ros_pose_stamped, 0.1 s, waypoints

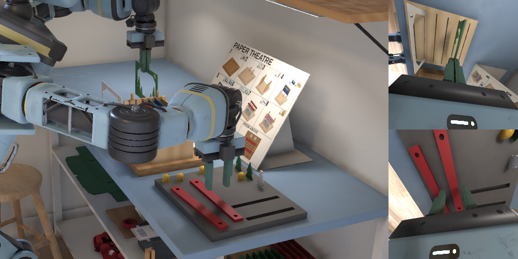R 523 -361 851, -1 0 -100, 100 10 -1, 38. L 549 281 957, -1 0 -100, 100 6 -1, 1. Base. Camera -74 -1633 1535, 36 86 -36, 93 -37 3
right_pose: {position: {x: 0.5234, y: -0.3611, z: 0.8505}, orientation: {x: -0.671, y: -0.741, z: 0.004, w: 0.005}}
right_gripper: {position: 0.0384}
left_pose: {position: {x: 0.5488, y: 0.2809, z: 0.9570}, orientation: {x: -0.685, y: -0.729, z: 0.005, w: 0.002}}
left_gripper: {position: 0.0011}
base: {forward: 0.0000, left: 0.0000, turn_left: 0.000}

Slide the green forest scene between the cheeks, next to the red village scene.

right_pose: {position: {x: 0.5235, y: -0.3614, z: 0.8506}, orientation: {x: -0.677, y: -0.736, z: 0.003, w: 0.004}}
left_pose: {position: {x: 0.5358, y: 0.2384, z: 1.0434}, orientation: {x: -0.683, y: -0.731, z: 0.001, w: 0.004}}
left_gripper: {position: 0.0001}
base: {forward: -0.0003, left: -0.0005, turn_left: 0.001}
